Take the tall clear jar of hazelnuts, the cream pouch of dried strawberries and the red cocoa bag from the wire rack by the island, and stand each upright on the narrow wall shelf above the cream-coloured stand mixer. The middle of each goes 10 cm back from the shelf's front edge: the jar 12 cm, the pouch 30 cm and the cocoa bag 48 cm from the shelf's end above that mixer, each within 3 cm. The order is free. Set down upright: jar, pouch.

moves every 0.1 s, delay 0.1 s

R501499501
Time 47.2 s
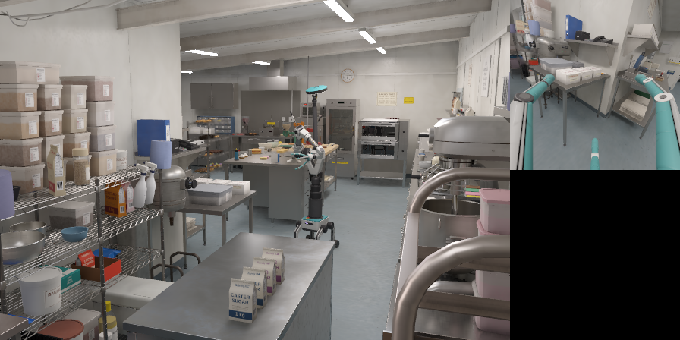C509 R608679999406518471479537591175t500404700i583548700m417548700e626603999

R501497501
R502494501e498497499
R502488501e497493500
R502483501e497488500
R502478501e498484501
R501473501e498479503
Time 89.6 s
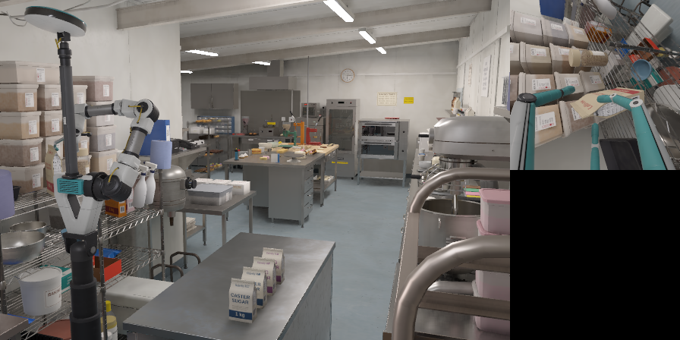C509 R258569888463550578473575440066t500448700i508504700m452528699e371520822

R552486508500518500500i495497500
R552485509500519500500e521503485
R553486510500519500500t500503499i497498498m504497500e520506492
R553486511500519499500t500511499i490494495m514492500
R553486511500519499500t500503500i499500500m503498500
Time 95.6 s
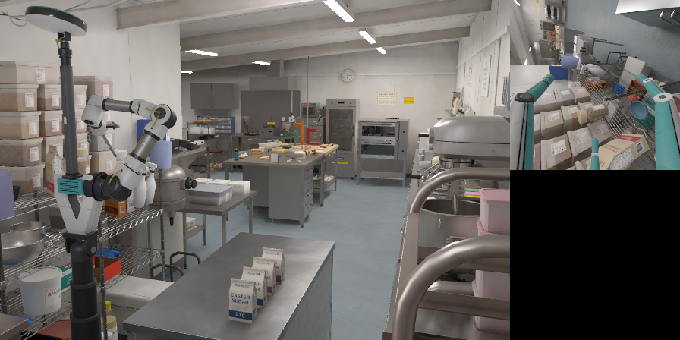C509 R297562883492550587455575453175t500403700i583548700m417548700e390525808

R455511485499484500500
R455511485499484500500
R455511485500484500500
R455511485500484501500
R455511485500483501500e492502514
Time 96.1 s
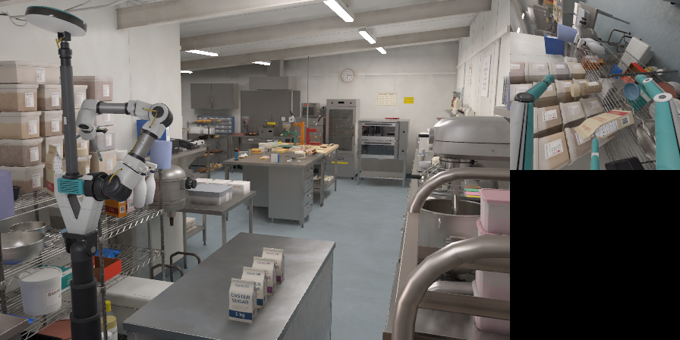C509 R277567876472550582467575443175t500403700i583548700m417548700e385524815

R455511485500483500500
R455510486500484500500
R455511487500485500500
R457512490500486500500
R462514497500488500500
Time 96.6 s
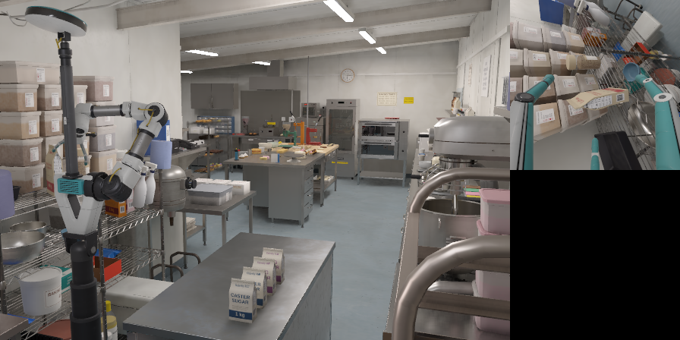C509 R257573871455550574480575437175t500403700i583548700m417548700e378524823

R467514505500491500500
R472515513
R476516519500497500500
R481515519
R485513516e490502510
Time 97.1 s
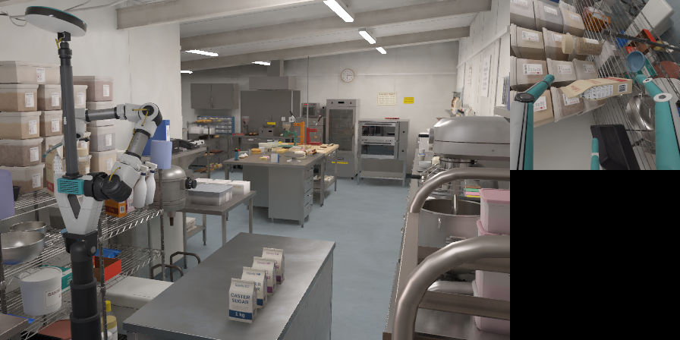C509 R247579876450550570485575436175t500403700i583548700m417548700e370525832

R491507510
R495503504
hold
hold
hold
R494504505
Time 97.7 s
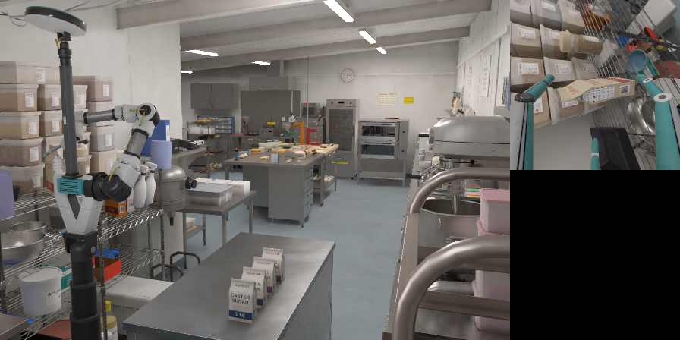C509 R245581879450550570485575436175t500403700i583548700m417548700e368525833

R488509512500499500500
R482515520
R477519526500498500500
R475522530
R474523530
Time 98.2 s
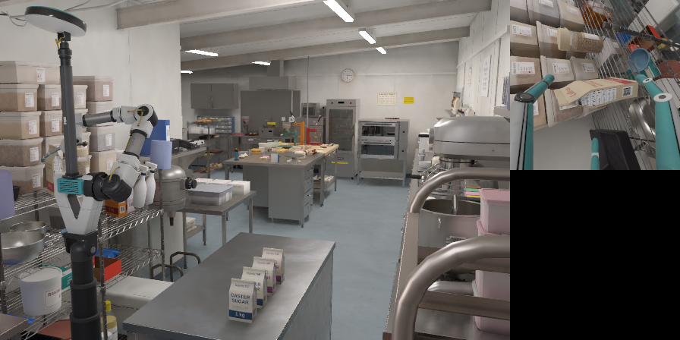C509 R240586886449550570486575435175t500403700i583548700m417548700e361528840

R474523530e476510520
R475522528501499501500e477510518
R476520527
R478518525
R482515521500500500500
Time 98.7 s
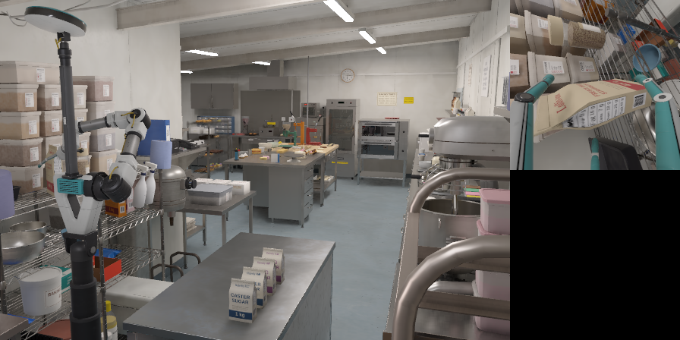C509 R229596899448550569486575435175t500403700i583548700m417548700e351533849

R485513518
R486511515
R487510513
R488510513
R489509511
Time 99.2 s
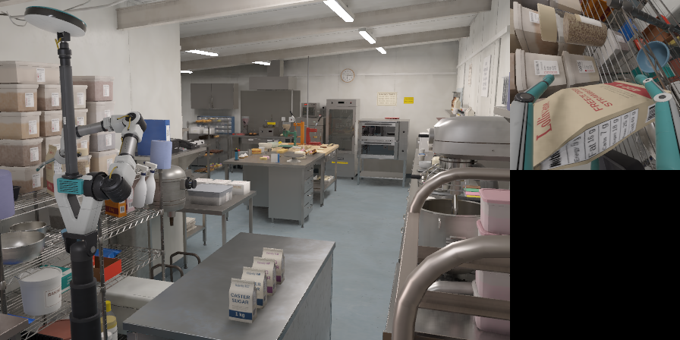C509 R224601907448550569486575435175t500403700i583548700m417548700e345537854

R492506507
Re496500500
hold
Rt500503500i498498500m502499500
Rt500505500i496497500m504497500
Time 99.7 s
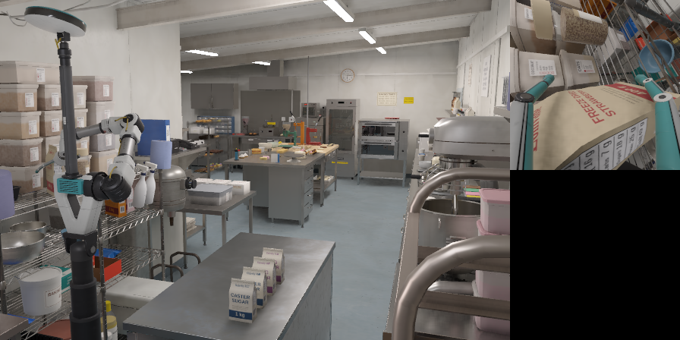C509 R221604910448550569486575435175t500404700i583548700m417548700e343538855

hold
Rt500504499i497498499m503498499
R499499499t500504500i497498500m503499500
Rt500505500i496498500m503498500
Rt500506500i496498500m504498500
Rt500505500i496498500
Rt500505500i496498500m503498500
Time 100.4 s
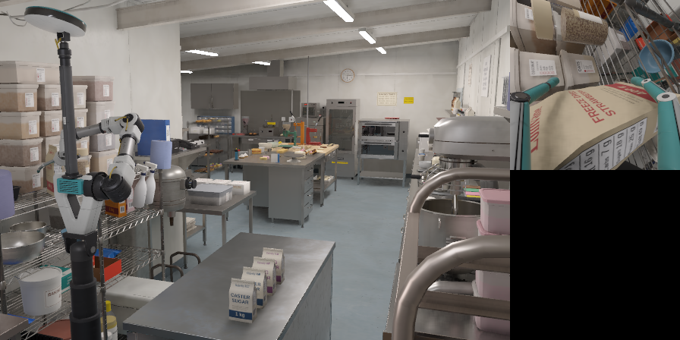C509 R222604910448550569486575435155t500417699i573542700m427542700e343538854

Rt500505500i496498500m503498500
Rt500505500i496498500m503498500
Rt500505500i496498500m503498500
Rt500505500i496498500m503498500
Rt500505500i496498500m503498500
Rt500505500i496498500m503498500
Rt500505500i496498500m503498500
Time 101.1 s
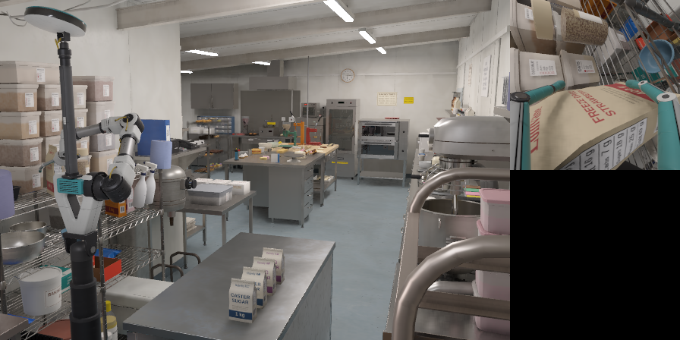C509 R222604910448550569486575435136t500429699i564537700m433538700e343538854

Rt500505500i496498500m504498500
Rt500505500i496498500
Rt500505500i496497500m504498500
Rt500505500i496497500m504498500
Rt500505500i496497500
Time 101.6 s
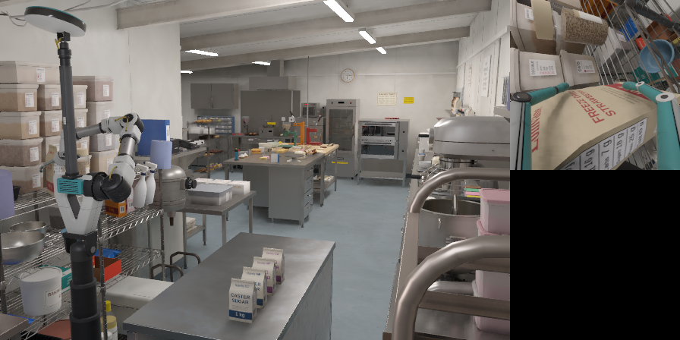C509 R222604910448550569486575435121t500437699i558533700m439535700e343538854

Rt500505500i496498500m504498500
Rt500505500i496498500m504498500
Rt500505500i496498500m504498500
Rt500505500i496498500m504498500
Rt500505500i496498500m504498500
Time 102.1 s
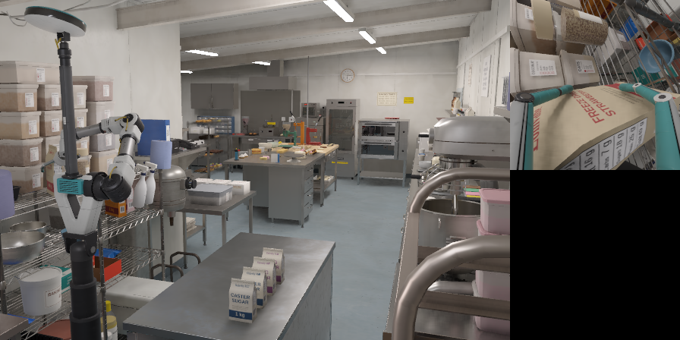C509 R222604910448550569486575435106t500445699i552530700m445532700e343538854

Rt500505500i496498500m504498500
Rt500505500i496497500m504497500
Rt500505500i496497500m504497500
Rt500499500i496497500m504497500
Ri496498500m504498500
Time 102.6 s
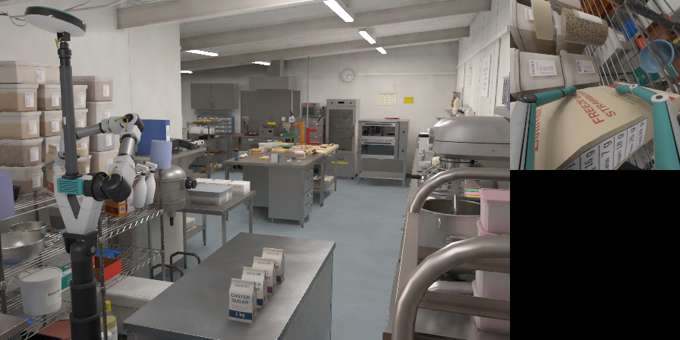C509 R222604910448550569486575435093t500451699i545526700m451528700e343538854

Ri495498500m504498500
Ri495498500m504498500
Rm504498500
Ri496498500m504498500
Ri495498500m504497500
Rm504497500
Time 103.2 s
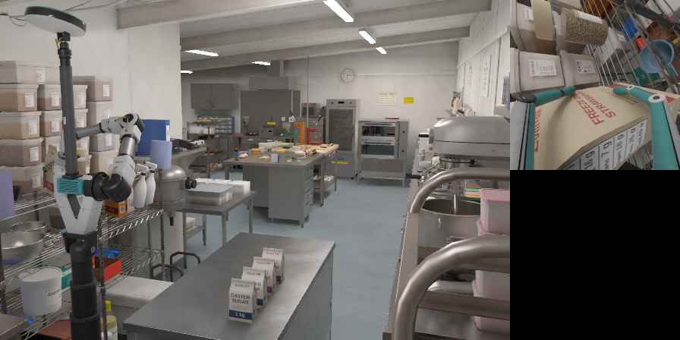C509 R222604910448550569486575435085t500449699i541523700m458524700e343538854

Ri495498500m504497500
Rm500500499
Ri495498500m500501500
hold
Ri495498500
Ri495498500m500499500
hold
Ri495498499m500500499
Ri494498499m501500500
Rm501500500
Rm501500500
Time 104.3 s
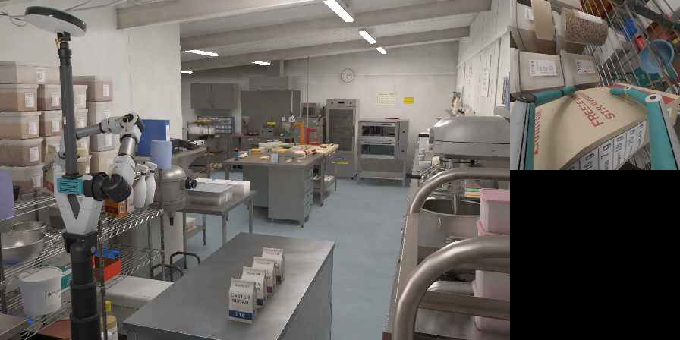C509 R222604910448550569486575435082t500449699i536519700m457525699e343538854

Ri495499500m500499500
Rm500499500
Ri495499500m501500500
Ri495499500m501500500
Ri494499500
Ri494498500m501500500
Rm501500500
Ri494498499m500499500
Ri493498499m500499500
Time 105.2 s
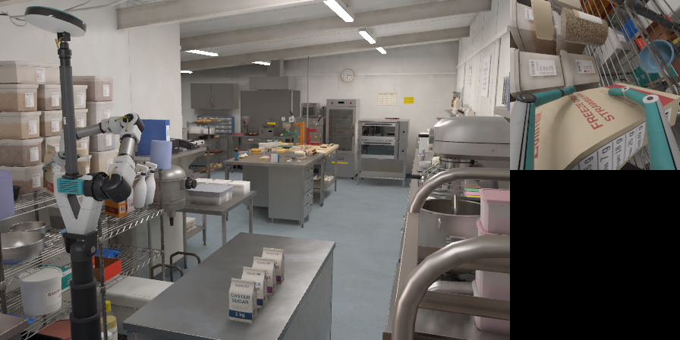C509 R222604910448550569486575435081t500449699i533517700m456526700e343538854

Rm501500500
Rm501500500
Ri494498500m501500500
Rm500499500
Ri494498499m500499500
Ri493498499m500500499
Rm501500500
Rm501500500
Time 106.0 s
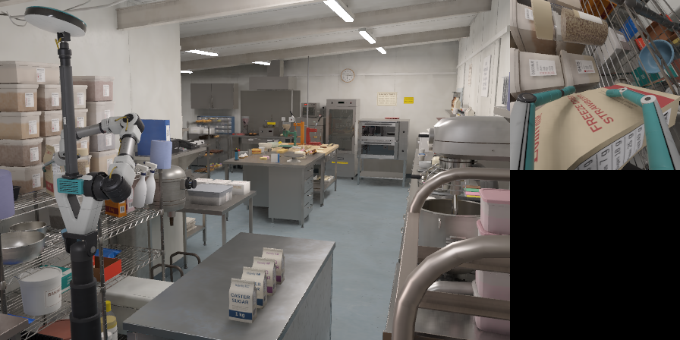C509 R222604910448550569486575435079t500449699i528514700m453527699e343538854

Ri494498499m501500500
Rm501500500
Ri494498499
Ri494499499m500499500
Ri494499500
Ri494499500
Ri494499499m501500500
Ri493498499m501500500
Ri493498499m501500500
hold
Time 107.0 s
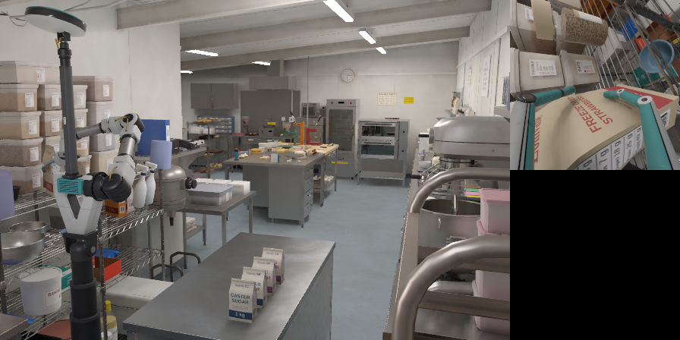C509 R222604910448550569486575435077t500449699i523511700m451529699e343538854

Ri493498499m501500500
hold
Ri493498499m501500500
Ri493498499m501500500
hold
Ri493498499m500499500
